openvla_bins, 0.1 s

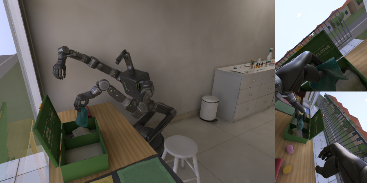R -600 -115 1317, 2 94 35, -10 35 -93, 28, tips 15 26 124, 21 68 126, 4 68 125, -13 69 122, -28 71 109. L -371 113 1059, -31 93 22, 88 19 43, 4, tips 18 -38 124, 23 -58 126, 5 -56 125, -13 -51 122, -27 -53 109. Base. Camera 1419, -1 -94 -35

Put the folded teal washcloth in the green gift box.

128 128 128 128 128 128 74 128 128 128 128 128 128 128 128 128 128 128 128 128 128 128 117 130 129 128 128 128 0 128 128 128 128 128 128 128 128 128 128 128 128 128 128 128 128 128 128
